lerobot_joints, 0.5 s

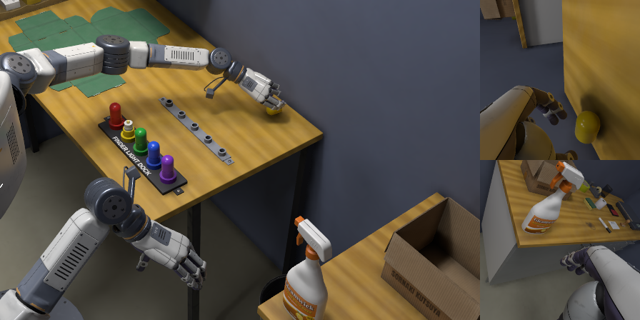R joints 81 52 -49 107 -115 99 -137, 565 -268 306, 0 0 -100, 100 0 0, 96, tips 15 -12 123, 21 106 124, 4 106 125, -13 107 122, -28 104 102. L joints 58 57 -60 42 127 -28 -125, 716 629 57, 65 50 -58, -61 79 0, 44, tips 15 -17 124, 24 -76 126, 7 -76 125, -10 -40 66, -22 -39 59. Torso joints 644. Base. Camera 747 -1085 1393, -5 73 -69, 99 12 5
{"right_j1.pos": 80.8, "right_j2.pos": 52.5, "right_j3.pos": -49.0, "right_j4.pos": 107.1, "right_j5.pos": -114.7, "right_j6.pos": 98.6, "right_j7.pos": -137.2, "right_grip.pos": 100, "right_thumb_x.pos": 14.9, "right_thumb_y.pos": -12.0, "right_thumb_z.pos": 123.1, "right_index_x.pos": 21.1, "right_index_y.pos": 105.6, "right_index_z.pos": 124.2, "right_middle_x.pos": 3.9, "right_middle_y.pos": 106.3, "right_middle_z.pos": 125.3, "right_ring_x.pos": -12.5, "right_ring_y.pos": 106.7, "right_ring_z.pos": 121.6, "right_little_x.pos": -28.1, "right_little_y.pos": 104.3, "right_little_z.pos": 102.2, "left_j1.pos": 57.6, "left_j2.pos": 57.4, "left_j3.pos": -59.7, "left_j4.pos": 42.2, "left_j5.pos": 127.3, "left_j6.pos": -27.7, "left_j7.pos": -124.9, "left_grip.pos": 46, "left_thumb_x.pos": 15.0, "left_thumb_y.pos": -17.2, "left_thumb_z.pos": 124.2, "left_index_x.pos": 23.9, "left_index_y.pos": -76.4, "left_index_z.pos": 125.6, "left_middle_x.pos": 6.5, "left_middle_y.pos": -76.2, "left_middle_z.pos": 124.8, "left_ring_x.pos": -9.9, "left_ring_y.pos": -40.0, "left_ring_z.pos": 65.8, "left_little_x.pos": -21.6, "left_little_y.pos": -39.5, "left_little_z.pos": 59.2, "t1.pos": 643.9, "forward.pos": 0.0, "left.pos": 0.0, "turn_left.pos": 0.0}

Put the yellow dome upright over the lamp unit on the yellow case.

{"right_j1.pos": 80.8, "right_j2.pos": 52.5, "right_j3.pos": -49.0, "right_j4.pos": 107.0, "right_j5.pos": -114.7, "right_j6.pos": 98.6, "right_j7.pos": -137.2, "right_grip.pos": 100, "right_thumb_x.pos": 14.9, "right_thumb_y.pos": -12.0, "right_thumb_z.pos": 123.1, "right_index_x.pos": 21.1, "right_index_y.pos": 105.6, "right_index_z.pos": 124.3, "right_middle_x.pos": 3.9, "right_middle_y.pos": 106.3, "right_middle_z.pos": 125.3, "right_ring_x.pos": -12.6, "right_ring_y.pos": 106.7, "right_ring_z.pos": 121.6, "right_little_x.pos": -28.2, "right_little_y.pos": 104.3, "right_little_z.pos": 102.2, "left_j1.pos": 55.8, "left_j2.pos": 55.6, "left_j3.pos": -58.4, "left_j4.pos": 40.5, "left_j5.pos": 127.6, "left_j6.pos": -25.9, "left_j7.pos": -126.6, "left_grip.pos": 39, "left_thumb_x.pos": 15.0, "left_thumb_y.pos": -22.2, "left_thumb_z.pos": 124.2, "left_index_x.pos": 23.9, "left_index_y.pos": -70.5, "left_index_z.pos": 125.6, "left_middle_x.pos": 6.5, "left_middle_y.pos": -72.2, "left_middle_z.pos": 124.8, "left_ring_x.pos": -9.9, "left_ring_y.pos": -40.0, "left_ring_z.pos": 65.9, "left_little_x.pos": -21.4, "left_little_y.pos": -39.5, "left_little_z.pos": 59.2, "t1.pos": 643.8, "forward.pos": 0.1, "left.pos": -0.1, "turn_left.pos": 0.0}
